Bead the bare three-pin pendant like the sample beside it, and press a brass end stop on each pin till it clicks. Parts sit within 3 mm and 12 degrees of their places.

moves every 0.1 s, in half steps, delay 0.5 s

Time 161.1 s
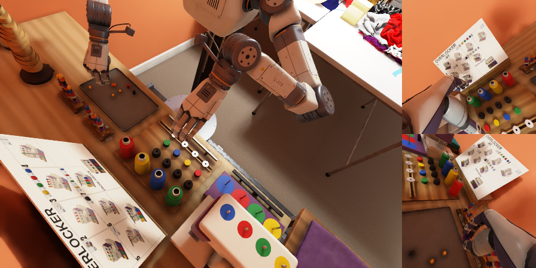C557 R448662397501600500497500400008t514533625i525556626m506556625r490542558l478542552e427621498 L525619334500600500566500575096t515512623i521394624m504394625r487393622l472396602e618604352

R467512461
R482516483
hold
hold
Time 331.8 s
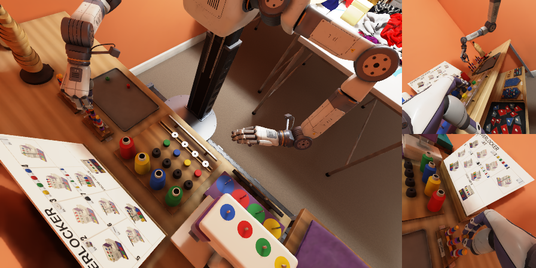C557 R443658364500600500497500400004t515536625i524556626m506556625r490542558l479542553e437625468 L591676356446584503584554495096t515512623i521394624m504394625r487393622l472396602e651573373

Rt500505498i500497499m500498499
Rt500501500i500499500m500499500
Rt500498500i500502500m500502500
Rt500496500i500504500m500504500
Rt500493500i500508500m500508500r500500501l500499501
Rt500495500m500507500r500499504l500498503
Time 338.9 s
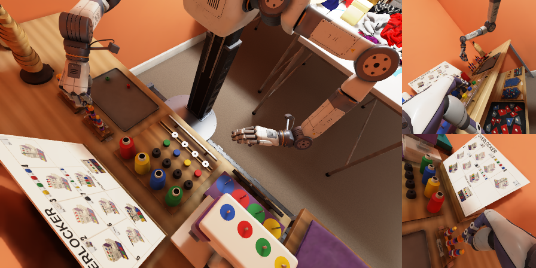C557 R443654364500600500497500400000t513544624i523548625m506553625r490541561l478540555e437624468 L591675356446584503584554495096t515512623i521394624m504394625r487393622l472396602e651573373

Rt501502499i501502500m499500500r499500500l501500500
Rt501502499r500499502l501499502
Rr500499503l501499503
hold
Rt501503499l500500501
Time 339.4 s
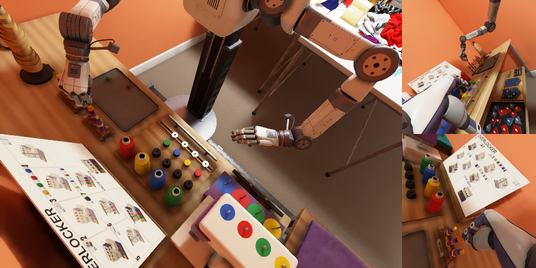C557 R443654364500600500497500400000t513544624i523548625m506553625r490542558l478541553e437624468 L591675356446584503584554495096t515512623i521394624m504394625r487393622l472396602e651573373

hold
hold
hold
hold
hold
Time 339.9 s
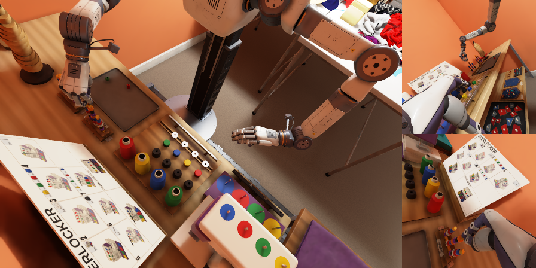C557 R443654364500600500497500400000t513543624i523547625m505553625r490541561l478540555e437624468 L591676356446584503584554495096t515512623i521394624m504394625r487393622l472396602e651573373

Rt501502499i501502501m501499500
hold
Ri501502500
R500494502t500500499i501504501m500500499
R502480502t500491500i502510501m500508500r500500502l500500502
R514472518t500481501i502520502m500516501r500499504
R536472545t500480501i502520500m500516501r500499505
R536484578t501486500i499515499r500499503l500500502
R514496601t501494500i498506499
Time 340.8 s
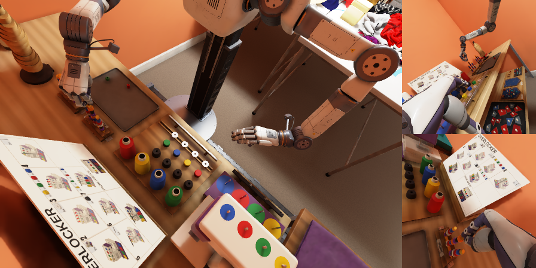C557 R443654364500600500497500400000t513543624i524548625m506553625r490541561l478540555e437624468 L591676356446584503584554495096t515512623i521394624m504394625r487393622l472396602e651573373

R485508613
R468512615
R461512610t501501500l501499501
R462512604
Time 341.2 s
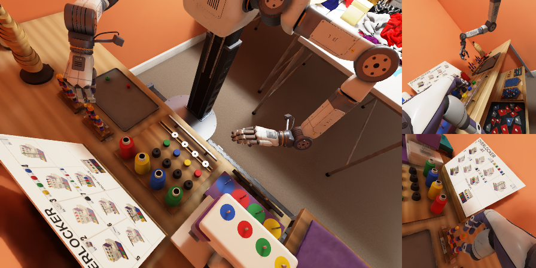C557 R446650367500600500497500400024t513527624i526566627m506567626r490540565l478540557e436624470 L591676356446584503584554495096t515512623i521394624m504394625r487393622l472396602e651573373

R468510586
R477506562
R487504533
hold
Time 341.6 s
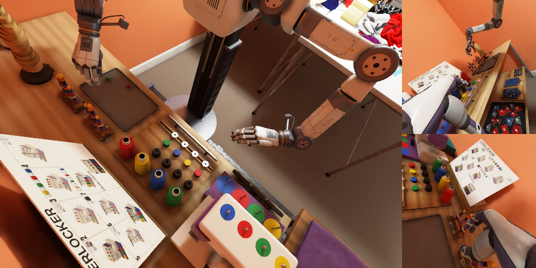C557 R444651391499600500497500400035t514521624i524572626m506571626r490540566l478540559e431626490 L590675356446584503584555495096t515512623i521394624m504394625r487393622l472396602e651573373

R500502502
hold
hold
hold
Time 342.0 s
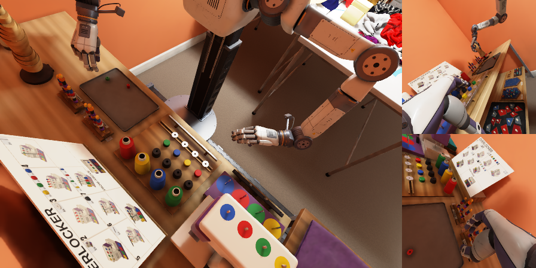C557 R439652406500600500497500400034t515522624i524572626m506571626r490540566l479539560e429623509 L591675356446584503584555495096t515512623i521394624m504394625r487393622l472396602e651573373

hold
hold
hold
hold
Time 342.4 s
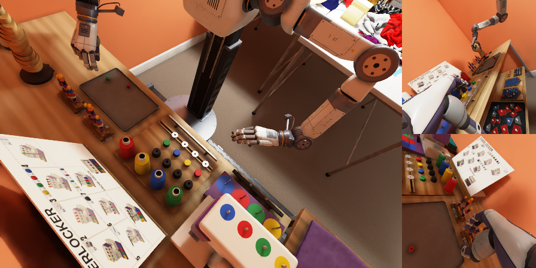C557 R439652407500600500497500400034t515522624i524572626m506571626r490540566l479539560e429622511 L591676356446584503584554495096t515512623i521394624m504394625r487393622l472396602e651573373

hold
hold
hold
hold
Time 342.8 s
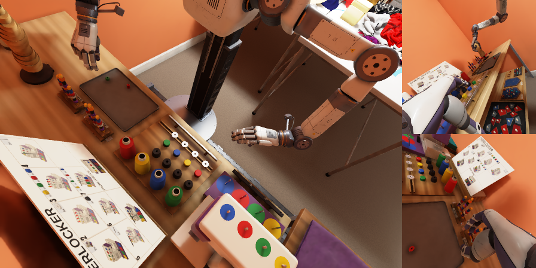C557 R439652407500600500497500400034t515522624i524572626m506571626r490540566l479539560e429622511 L591676356446584503584554495096t515512623i521394624m504394625r487393622l472396602e651573373

hold
hold
hold
hold
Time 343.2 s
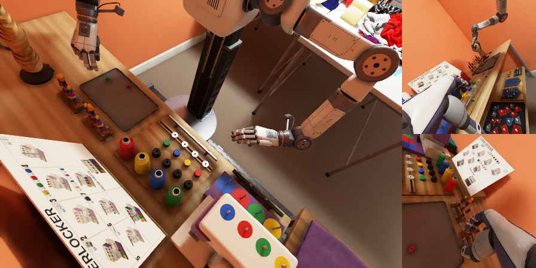C557 R439652407500600500497500400034t515522624i524572626m506571626r490540566l479539560e429622511 L591676356446584503584554495096t515512623i521394624m504394625r487393622l472396602e651573373

done
